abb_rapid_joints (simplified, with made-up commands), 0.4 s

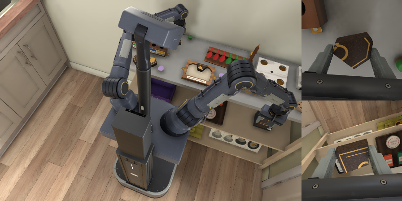R joints 20 8 -52 100 -1 55 -58, 193 -575 999, 0 -1 -100, 20 98 -1, 55. L joints 1 72 59 51 -70 93 -57, 613 33 980, 0 0 -100, 99 -16 0, 63. Torso joints 538. Base. Camera -478 -198 2045, 48 18 -86, 36 -93 1
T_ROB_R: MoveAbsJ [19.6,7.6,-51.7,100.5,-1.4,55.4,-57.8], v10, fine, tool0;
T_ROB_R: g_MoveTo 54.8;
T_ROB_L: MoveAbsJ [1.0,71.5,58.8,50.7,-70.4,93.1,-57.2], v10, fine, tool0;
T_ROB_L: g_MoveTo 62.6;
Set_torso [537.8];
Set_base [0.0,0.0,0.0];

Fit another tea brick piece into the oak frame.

T_ROB_R: MoveAbsJ [19.5,7.5,-51.7,100.5,-1.4,55.5,-57.8], v10, fine, tool0;
T_ROB_R: g_MoveTo 48.9;
T_ROB_L: MoveAbsJ [-7.0,73.7,60.8,55.1,-70.7,93.5,-57.3], v300, fine, tool0;
T_ROB_L: g_MoveTo 56.7;
Set_base [0.0,0.1,0.0];
